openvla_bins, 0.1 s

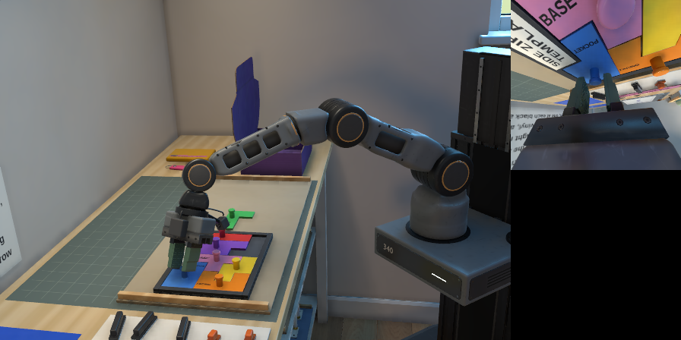R -153 196 1158, -18 98 -5, 87 13 -48, 26. Base. Camera 1451, -6 -94 -35

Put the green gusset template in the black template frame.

129 122 132 129 140 132 71 128 128 128
